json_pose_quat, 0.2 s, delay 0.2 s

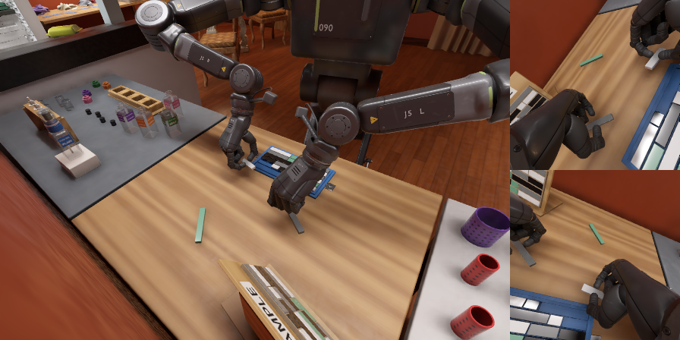R 363 -151 35, -8 28 -96, 90 -38 -19, 3, tips 18 33 106, 18 58 108, 6 45 65, -10 42 57, -21 41 52. L 440 9 33, -14 6 -99, -76 63 14, 10, tips 18 -29 106, 18 -65 108, 6 -43 74, -10 -40 66, -21 -39 59. Base. Camera 809 127 490, -64 -37 -67, -45 89 -6
{"right": {"position": [0.363, -0.151, 0.035], "rotation": [0.139, -0.831, -0.537, -0.043], "gripper": 0.003, "thumb": [0.018, 0.033, 0.106], "index": [0.018, 0.058, 0.108], "middle": [0.006, 0.045, 0.065], "ring": [-0.010, 0.042, 0.057], "little": [-0.021, 0.041, 0.052]}, "left": {"position": [0.440, 0.009, 0.033], "rotation": [0.050, 0.425, -0.902, -0.056], "gripper": 0.010, "thumb": [0.018, -0.029, 0.106], "index": [0.018, -0.065, 0.108], "middle": [0.006, -0.043, 0.074], "ring": [-0.010, -0.040, 0.066], "little": [-0.021, -0.039, 0.059]}, "base": [0.000, 0.000, 0.000]}

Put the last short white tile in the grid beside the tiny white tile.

{"right": {"position": [0.312, -0.126, 0.025], "rotation": [0.148, -0.777, -0.612, -0.019], "gripper": 0.000, "thumb": [0.018, 0.036, 0.104], "index": [0.019, 0.053, 0.107]}, "left": {"position": [0.458, 0.019, 0.020], "rotation": [0.024, 0.380, -0.923, -0.059], "thumb": [0.018, -0.030, 0.107], "index": [0.017, -0.065, 0.107], "middle": [0.006, -0.044, 0.074]}}
